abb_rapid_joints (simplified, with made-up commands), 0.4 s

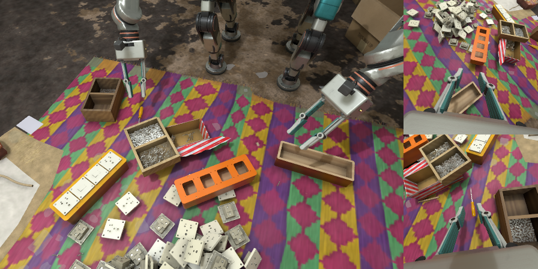R joints 32 27 -21 67 64 -14 140, 466 -367 101, 50 21 -84, 37 -93 0, 34. L joints 42 29 -33 82 59 -28 145, 554 206 193, 45 -47 -76, -73 -69 0, 45. Torso joints 11. Camera 1032 85 772, -55 -20 -81, -33 95 -1
T_ROB_R: MoveAbsJ [31.5,27.0,-21.3,66.6,63.7,-13.7,139.6], v10, fine, tool0;
T_ROB_R: g_MoveTo 34.3;
T_ROB_L: MoveAbsJ [41.9,28.7,-33.5,81.5,59.1,-28.3,145.2], v10, fine, tool0;
T_ROB_L: g_MoveTo 44.8;
Set_torso [10.6];

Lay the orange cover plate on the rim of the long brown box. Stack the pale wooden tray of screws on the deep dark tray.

T_ROB_R: MoveAbsJ [33.8,34.5,-23.4,79.5,70.1,-23.9,138.0], v300, fine, tool0;
T_ROB_R: g_MoveTo 33.8;
T_ROB_L: MoveAbsJ [48.2,17.3,-35.4,69.0,54.3,-26.8,142.6], v200, fine, tool0;
